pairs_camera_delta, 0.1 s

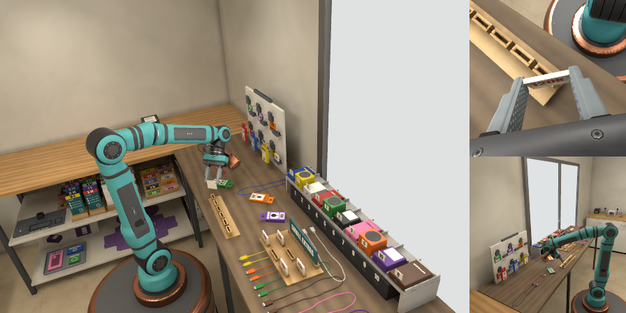R -106 113 1597, -16 97 -17, -93 -9 36, 45. Camera 1759, -11 -87 -48

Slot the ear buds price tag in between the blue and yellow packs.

position x=+12 y=-19 z=+42 rotation rx=-2.4 ry=-19.2 rz=-10.5 grip=-6
